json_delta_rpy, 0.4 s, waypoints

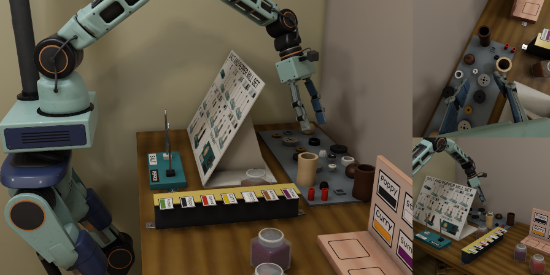R 703 -75 156, 26 -34 -90, -79 -62 0, 67. Base. Camera 235 -1287 599, 13 92 -36, 99 -14 -1

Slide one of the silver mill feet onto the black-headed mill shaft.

{"arm": {"position": {"x": 5.2, "y": -3.4, "z": -122.1}, "rotation": {"roll": -0.2, "pitch": -0.7, "yaw": -15.6}}}
